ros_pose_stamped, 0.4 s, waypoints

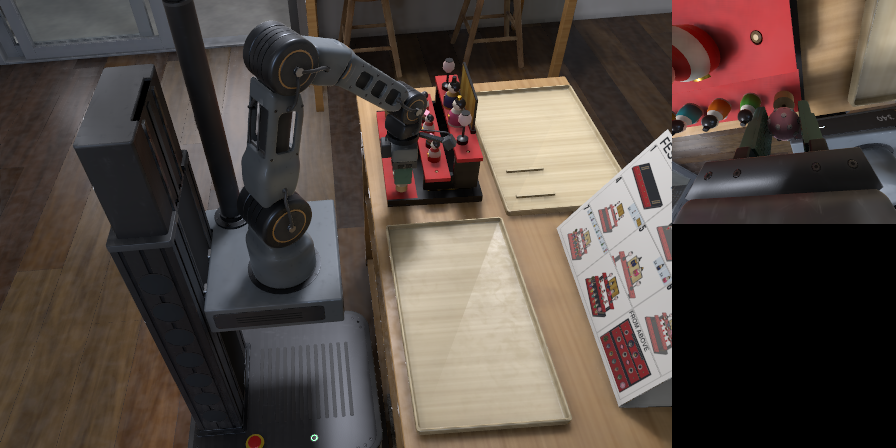R 339 177 79, 0 0 -100, -4 -100 0, 35. Base. Camera 175 -831 962, 0 70 -72, 100 -6 -6
pose: {position: {x: 0.3390, y: 0.1766, z: 0.0788}, orientation: {x: 1.000, y: -0.019, z: -0.001, w: 0.001}}
gripper: {position: 0.0345}
base: {forward: 0.0000, left: 0.0000, turn_left: 0.000}

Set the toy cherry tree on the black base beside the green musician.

pose: {position: {x: 0.3390, y: 0.1767, z: 0.0715}, orientation: {x: 1.000, y: -0.019, z: -0.001, w: 0.001}}
gripper: {position: 0.0286}
base: {forward: 0.0001, left: 0.0000, turn_left: 0.000}
